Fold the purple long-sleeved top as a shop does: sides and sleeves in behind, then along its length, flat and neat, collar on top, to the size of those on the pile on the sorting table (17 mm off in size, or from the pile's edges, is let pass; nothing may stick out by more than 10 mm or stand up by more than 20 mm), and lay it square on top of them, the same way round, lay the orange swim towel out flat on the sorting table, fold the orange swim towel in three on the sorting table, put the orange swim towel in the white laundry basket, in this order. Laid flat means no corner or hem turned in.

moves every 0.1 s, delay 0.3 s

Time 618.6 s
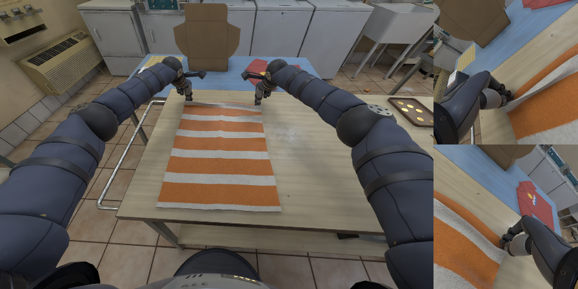C550 R550613411499600495506505600000t514541625i520548625m507550627r490540560l479540554e580559315 L469613416500600495494495400000t515454624i525454624m506454625r490460559l479461554e431563322 E503550

R501490500r500501499l500501499 L500490501r499499499l500499499
R500489499 L500489499
R500490499r499501499l500501499 L500490499r500498499l500499499
R500494500r499501499 L500494500
R500498501r500501499
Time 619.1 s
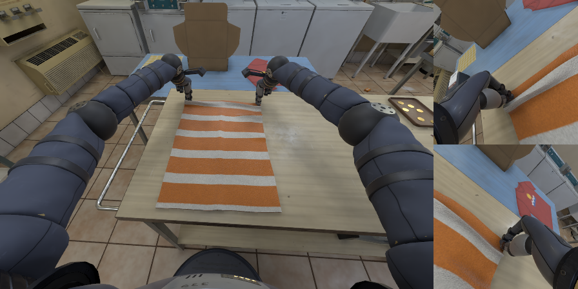C550 R550610410499600495506505600000t514541625i520548625m507550627r490541557l478541552e580557314 L469611416500600495494495400000t515453624i525454624m506454625r490459557l479459552e431561322 E503550

hold
Rr500501500
Lt500504500i498496501m501495500r500501504l501501503
Lt499504500i499495501m500495501r500502506l501502505
Lt498504500i500496501r500502507l501502506
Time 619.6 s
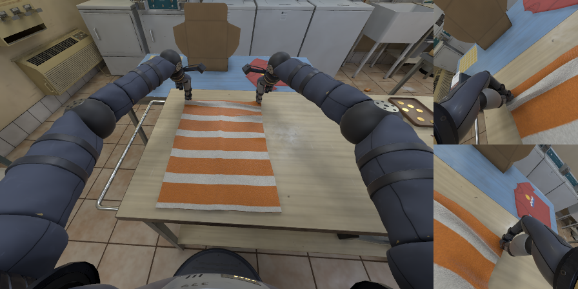C550 R550608410499600495506505600000t514541625i520548625m507550627r490543556l478542551e580556314 L469608416500600495494495400000t515453624i525454624m506454625r490457556l478458551e431560322 E503550

Lr500501505l500501505
Lt499501500m499498501r500501503
Lr500500502
L500499501t499503500i502494502m499496501r500500501
L500499503t499511500i503488502m500489501r500500501l500500501
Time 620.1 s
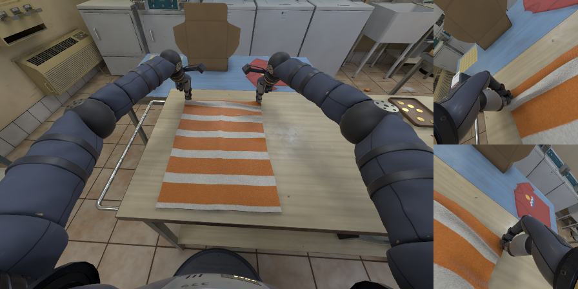C550 R550608410499600495506505600000t514541625i520548625m507550627r490543556l478542551e580556314 L469608416500600495494495400000t514456624i524452625m505451625r490459564l479461558e431560322 E503550

L500498505501500500500t499520500i502480501m500481501
L501498506502500500500t500519500i500481500m501482500r500500501
L501497507i500486499
L500497508502500500500t501505500i499494499
L500497508
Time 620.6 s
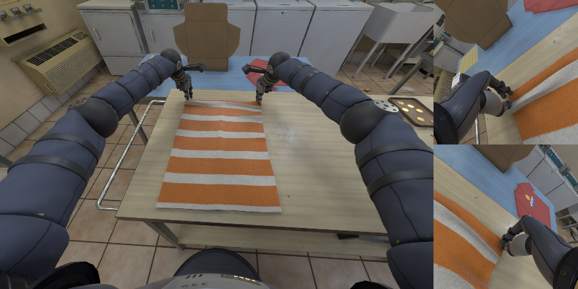C550 R550608410499600495506505600000t514541625i520548625m507550627r490543556l478542551e580556314 L469607417500600496494496400016t513469624i526439628m504437626r490460565l478461559e432560322 E503550

L500498508m501500500
L501498507501500500500
L501498505502500500500t501499500i499501499m501501499
hold
L500499501
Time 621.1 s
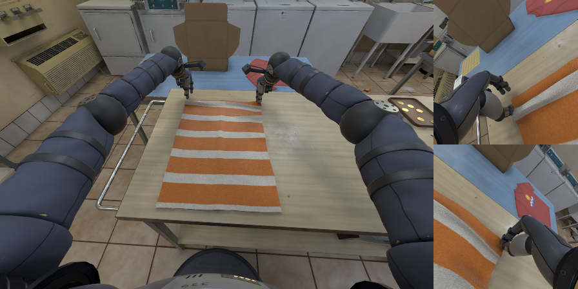C550 R550608410499600495506505600000t514541625i520548625m507550627r490543556l478542551e581556314 L469606422500600498494498400033t514477624i525430626m506429626r490460566l478461559e438558323 E503550

hold
hold
L500500500
L499501500
L500502500
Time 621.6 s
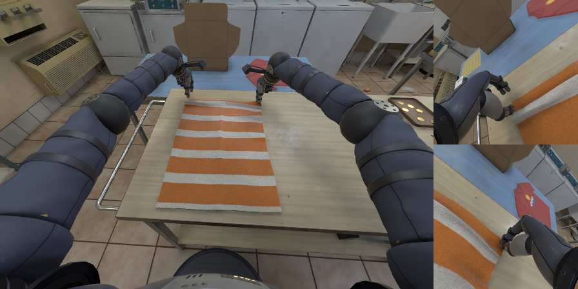C550 R550608410499600495506505600000t514541625i520548625m507550627r490543556l478542551e581556314 L469606423500600499494499400031t515477624i524431625m506430625r490460566l478461559e440558323 E503550

L500504500
L500506500
L500507500
L500507500
L500506500
L500506500
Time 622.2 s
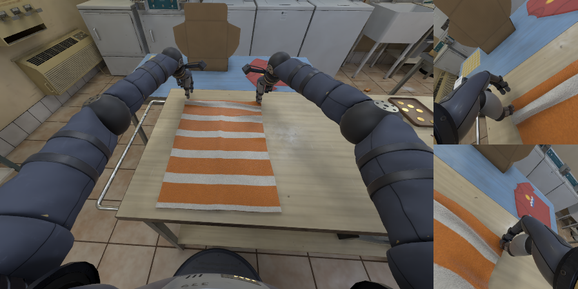C550 R550608410499600495506505600000t514541625i520548625m507550627r490543556l478542551e580556314 L469607423500600499494499400031t515476624i524431625m506430625r490460566l478461559e440559323 E503550

L500506500
L500506500
L500506500
L500505500
hold
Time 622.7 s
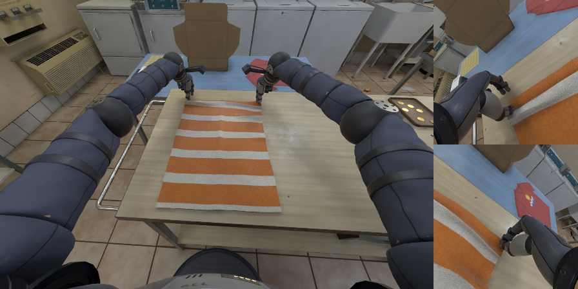C550 R550608410499600495506505600000t514541625i520548625m507550627r490543556l478542551e580556314 L469610423500600499494499400031t515476624i524431625m506430625r490460566l478461559e441560323 E503550

hold
hold
L500501500
L500502500t500500501
L500504500
L500504500
